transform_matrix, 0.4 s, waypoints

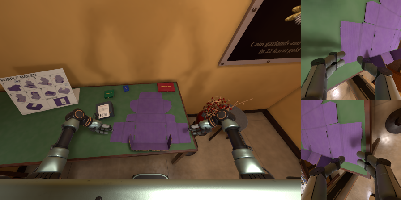R 427 -282 68, 1 52 -85, 0 -85 -52, 28, tips 0 -23 145, 12 22 146, -12 22 147. L 428 283 68, 0 -53 -85, 0 -85 53, 28, tips 0 23 145, 12 -22 146, -12 -22 146. Base. Head 0 53. Camera 126 0 817, 60 0 -80, 0 -100 0
right matrix: 1.000 0.000 0.006 0.427 -0.003 -0.853 0.522 -0.282 0.006 -0.522 -0.853 0.068; gripper: 0.028; thumb: 0.000 -0.023 0.145; index: 0.012 0.022 0.146; middle: -0.012 0.022 0.147
left matrix: 1.000 -0.004 0.003 0.428 -0.002 -0.849 -0.529 0.283 0.005 0.529 -0.849 0.068; gripper: 0.028; thumb: 0.000 0.023 0.145; index: 0.012 -0.022 0.146; middle: -0.012 -0.022 0.146
base: 0.000 0.000 0.000
head: 0.001 0.924

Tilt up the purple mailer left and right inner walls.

right matrix: 1.000 -0.007 0.005 0.441 -0.008 -0.868 0.496 -0.279 0.001 -0.497 -0.868 0.028; thumb: 0.000 -0.024 0.145; middle: -0.012 0.022 0.146
left matrix: 1.000 -0.006 -0.002 0.445 -0.006 -0.865 -0.501 0.279 0.001 0.501 -0.865 0.028
